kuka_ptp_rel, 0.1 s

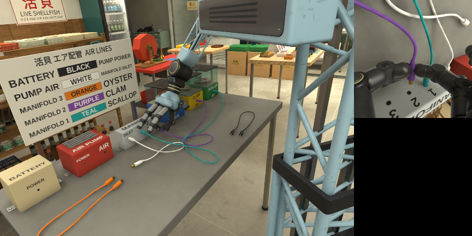R joints 14 85 35 100 -23 17 -105, 552 292 53, -24 49 -84, -49 68 54, 4, tips 0 -16 157, 30 94 176, 0 12 160, -30 93 177. Torso joints 833. Base. Camera -368 440 517, 89 -22 -41, -28 -96 -8

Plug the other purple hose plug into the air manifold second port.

PTP_REL {A1 -0.23, A2 0.16, A3 0.31, A4 -0.80, A5 -0.04, A6 0.66, A7 0.19}
GRIP(0.3)
SET_torso({t1 -3.1})
